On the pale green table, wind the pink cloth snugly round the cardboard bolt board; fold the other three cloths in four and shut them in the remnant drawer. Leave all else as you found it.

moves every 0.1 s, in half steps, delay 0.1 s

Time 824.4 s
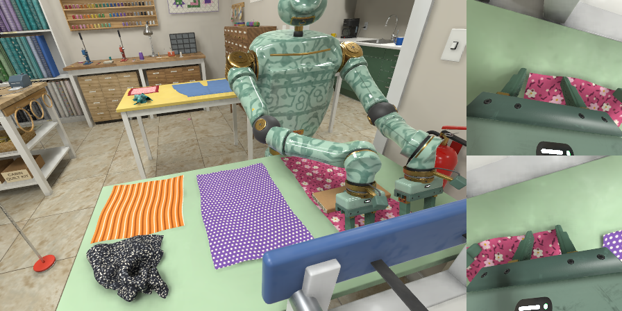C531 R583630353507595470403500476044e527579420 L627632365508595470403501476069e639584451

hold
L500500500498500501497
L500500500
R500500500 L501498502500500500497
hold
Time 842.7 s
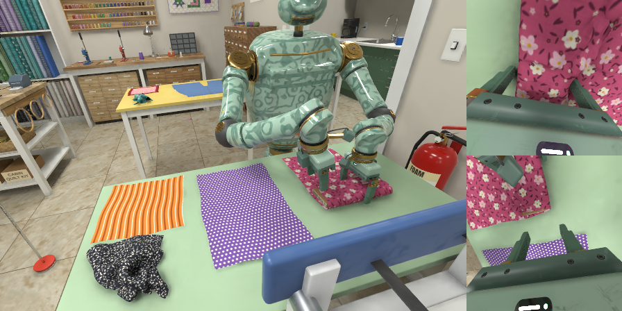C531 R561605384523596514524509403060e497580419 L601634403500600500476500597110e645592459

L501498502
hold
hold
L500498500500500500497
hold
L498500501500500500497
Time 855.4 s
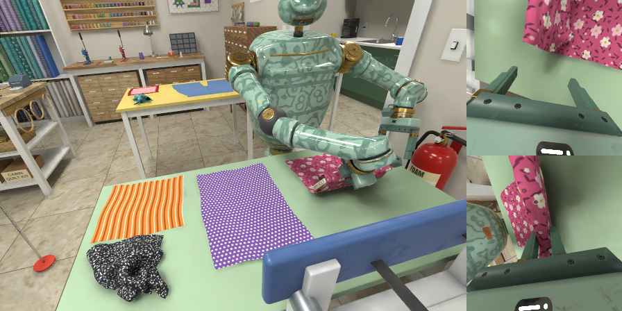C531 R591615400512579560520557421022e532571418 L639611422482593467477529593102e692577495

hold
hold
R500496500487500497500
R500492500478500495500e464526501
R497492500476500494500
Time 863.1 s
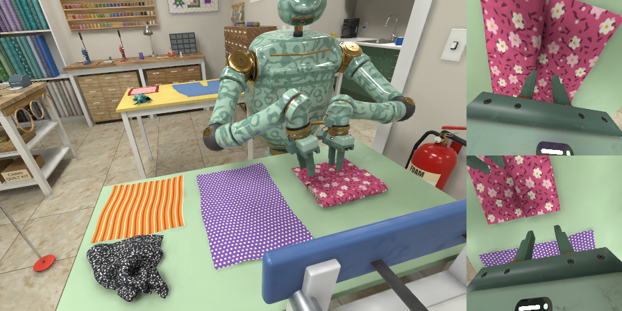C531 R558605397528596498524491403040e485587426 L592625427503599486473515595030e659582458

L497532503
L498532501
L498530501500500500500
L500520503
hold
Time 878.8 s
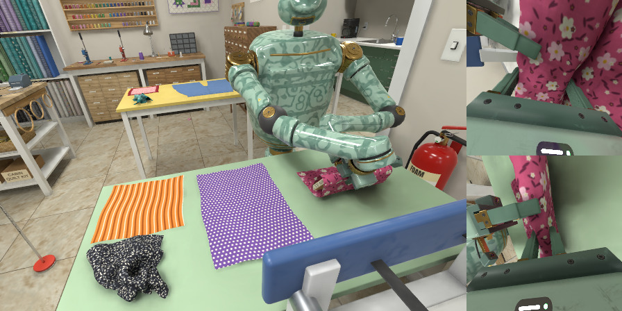C531 R591615400512579560520558421022e532570417 L601621404520557420486582555087e660593468

hold
hold
L499492508
L497480521
L493474529
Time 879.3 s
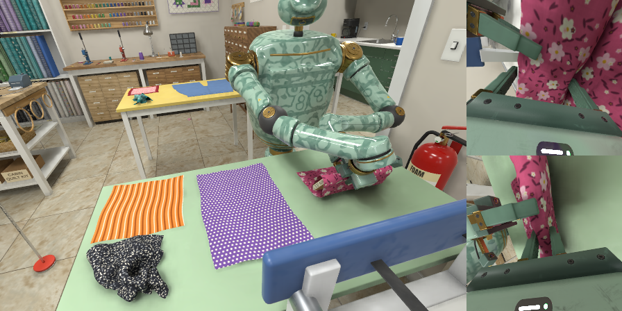C531 R591615400512579560520558421022e532570417 L601620405520557420486582555102e659593468

L491476530
L493484532504500502500
L494494531511500504500
L496502532518500503500
L497504531524500504500e486518511
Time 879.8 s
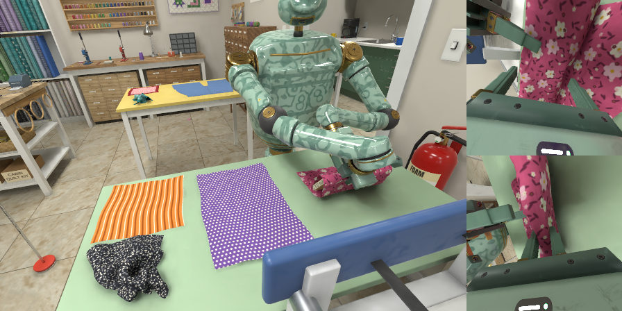C531 R591615400512579560520558421022e532570417 L599616413518561423485579559102e657598472

L500504531528500505500
L503504532529500507500
L503504526521500506500
hold
hold
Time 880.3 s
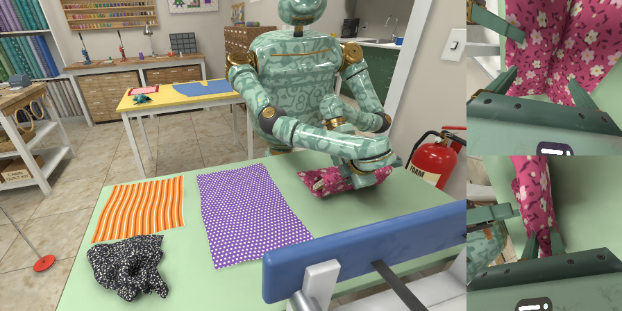C531 R591615400512579560520558421022e532570417 L599617421514578439481563576102e654603476

hold
L491510520515500503460
L484520537528500505460
R498498501 L482526541531500506460e458530524
L484530537532498507460e476514509
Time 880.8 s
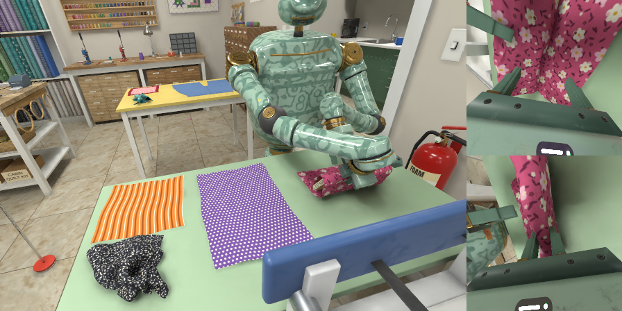C531 R591615400512579560520558421022e532570417 L597619425512585448480553582072e649607479

L486534533530498509460e499496493
L489536530529500507460e516484482
L490538526526500507485e518486485
L494536518522500505500e515490493
L496532511513500503500e507498502
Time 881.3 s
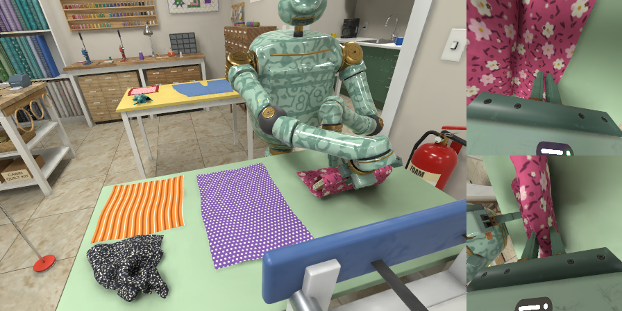C531 R591615400512579560520558421022e532570417 L594629434506596474477527593007e648607478

L500524503e503504510
L501512502e501504507
L501502502e500502503
Le498502504
hold
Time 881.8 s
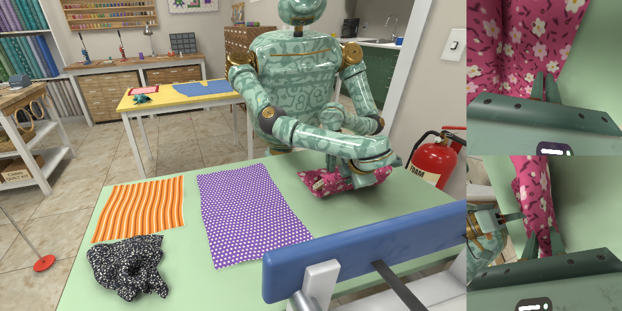C531 R591615400512579560520558421022e532570417 L593634435505598479476521595007e649607479

hold
hold
R501496502487500497500e480518501
R501492502476500494500
R501490502474500493500
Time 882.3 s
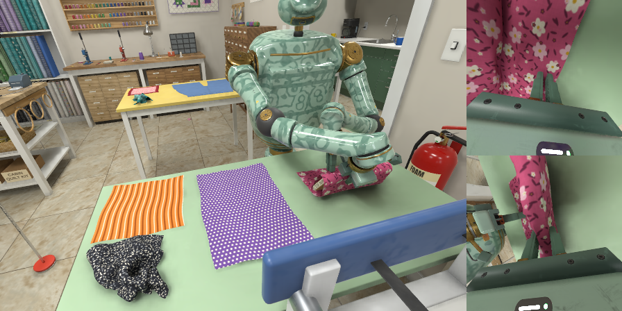C531 R591615400513583555521552417022e530572417 L593634435505598479476521595007e649607479

R501492502475500495500
R501494504475500495500
R500496503474500493500
R500498503474500493500
R498498504475500492500
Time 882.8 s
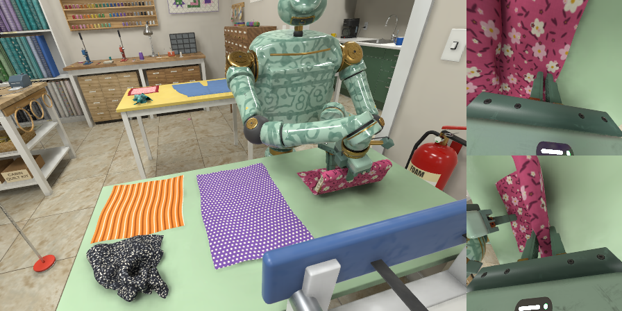C531 R591613401519593532523528407022e520578418 L593634435505598479476521595006e649607479

R498498504476500494500
R500500503475500495500
R501502502472498495500e486528514
R500504500474500493500
R499506498474502493500
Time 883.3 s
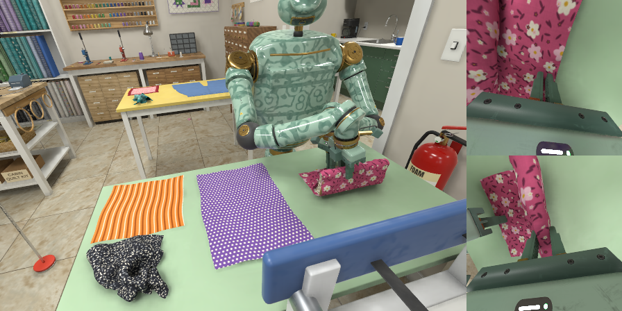C531 R591614402525597509525503403022e514584421 L593634435505598479476522595006e649607479

R499508498474500493500
R499506498482500497500
hold
hold
hold
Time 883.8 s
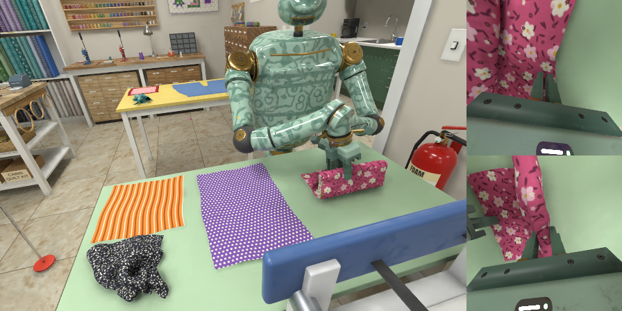C531 R591615402528596496525489404022e511589424 L593634435505598479476522595006e649607479

R500498497
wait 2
R500502497494502499500
R500504497490502498500
R500504497490502498500
R499504496493502498500
hold
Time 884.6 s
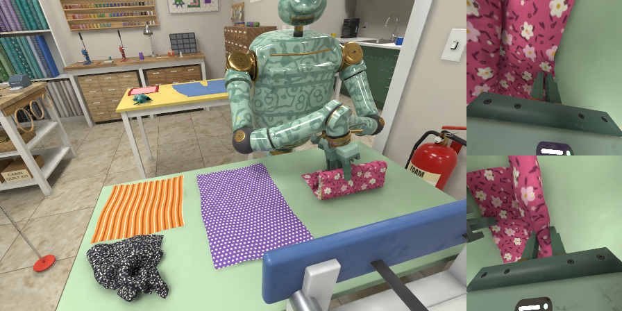C531 R591616402529595492524484404022e510591425 L593634435505598479476522595006e649607479

R500498497
hold
R500498497497500500500
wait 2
L500482503501500502540e514480476
L503462503501500502540e529456450
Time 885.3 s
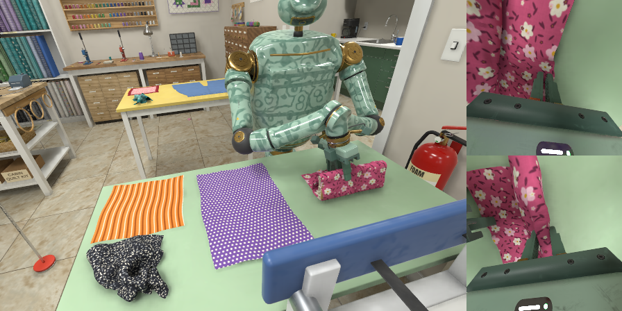C531 R591617402529595491524483404022e510591425 L593634435505598479476521595007e649607479

L507456502500500500540e535444445
R498498501497500500500 L511460504500500500540e537444457
R500498503493500498500 L529466504500502503540e551448476
R501500504490500498500 L551472502501502504524e570450499
R499500506490500498500 L574474501499500506500e580458525
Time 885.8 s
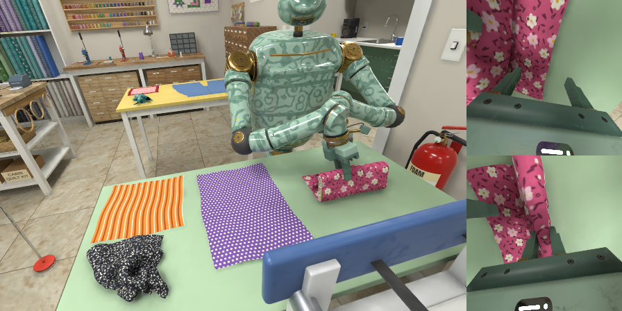C531 R591617402530594486524479405022e509592426 L598623436503598479477522595099e660594468

R498500507490500498500 L584476501499500506500
R498500510489500499500 L582480499499502506500
R498500510487500497500 L574484498498502504500
R498502510483500496500 L561486496498502504500
R498502510478500495500 L549486493
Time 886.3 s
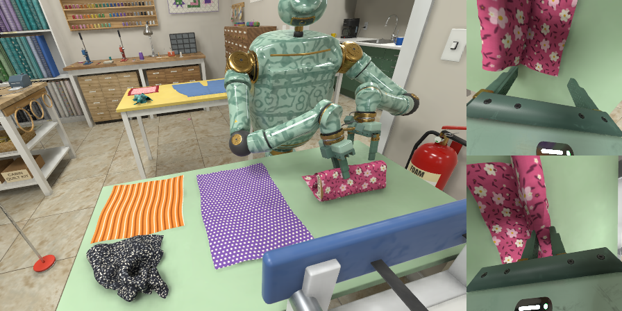C531 R590617404533591476523468408022e507595428 L620618435498597478477521595100e680586481

R496504511475500495500e483526527 L543488493500500503500
R496504511474500493500 L539490494499500506500
R497504513475500495500 L535490492
R496504514475500495500 L531492490498500504500e511498522
R496506517476500494500 L525494490498500504500e507502521
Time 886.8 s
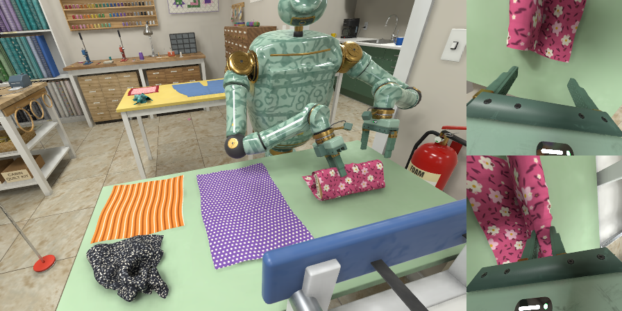C531 R590618407537581455520446419022e502601434 L631615433494597477476521595100e687582489

R496506517476500494500 L518494490498500504500
R498504510485500497500 L511496494
hold
hold
hold
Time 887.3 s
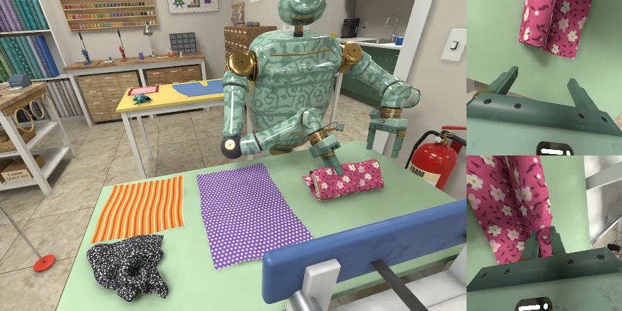C531 R589619409540573444518434427022e498603438 L634614431491597476476521595100e688582493

hold
hold
R500498500499500498518
hold
hold
R498500501
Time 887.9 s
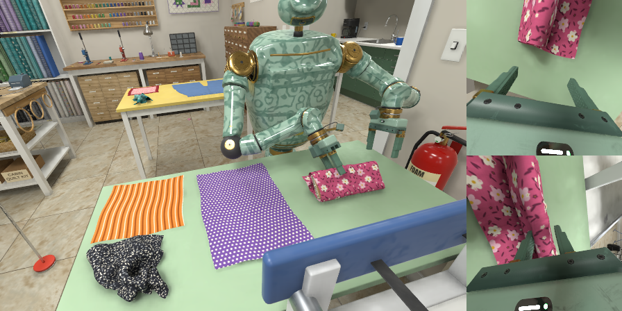C531 R589619409540573444518434427040e498603438 L634614431491597476476521595100e688582493

R490484513
R477456535
R463444533507500502500
R454448507521500506500
R448460481529500507500
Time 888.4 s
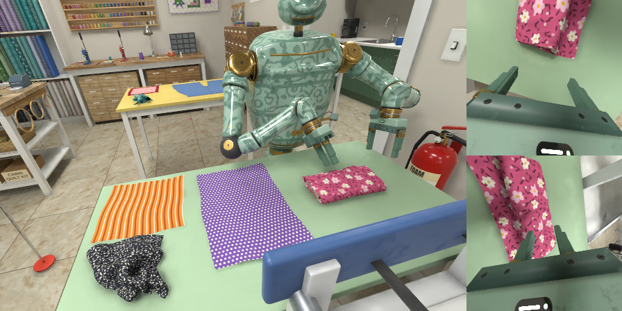C531 R583610414540575447519437424040e498604440 L634614431491597476476521595100e688582493

R440468469532500507500
R438478469533500509500
R444490473533500509500
R450498477532500507500
R451500478532502507500
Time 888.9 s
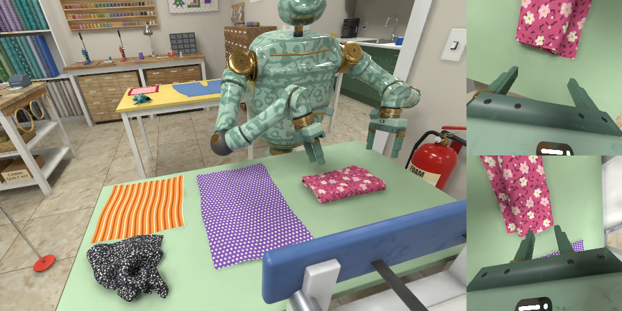C531 R567605407533590473523465409040e490596432 L634614431491597476476521595100e688582493

R453500481532500507500
R458500483532500507500
R469500487524500506500
R485498494511500504500
hold
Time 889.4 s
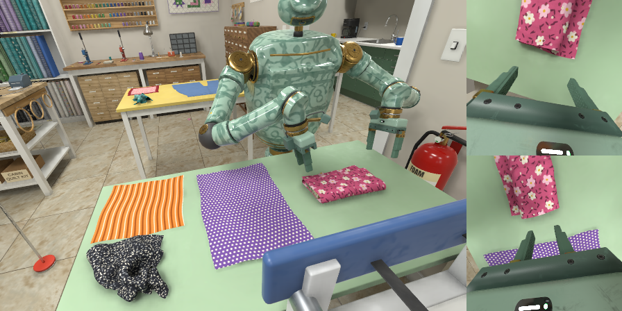C531 R557605402527596498524491403040e481585427 L634614431491597476476521595100e688582493

hold
hold
L466504481506500498510
L433510462512500495500
L425512456515500493500
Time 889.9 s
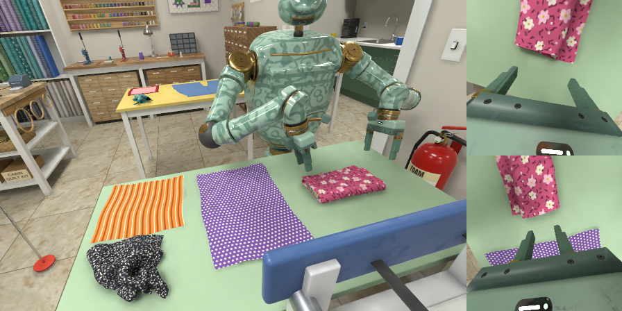C531 R557605402527596498524491403040e481585426 L629615428492598479476518595110e686583489

L430514462513498494500
L435514468513498494500e437502427
L437516471513498494500
R498500501 L434520474510500497500
L436522475509500498500
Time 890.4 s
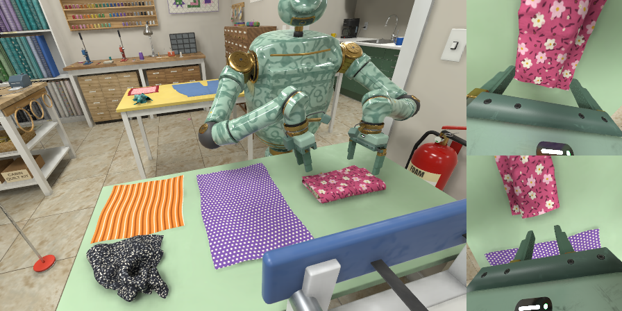C531 R557605402527596498524491403040e481585426 L610620418499600493476506597110e669583466

L446524482509500498500
L460524486507500499500
L479524494504500499500
L494524499e485522510
L500524500
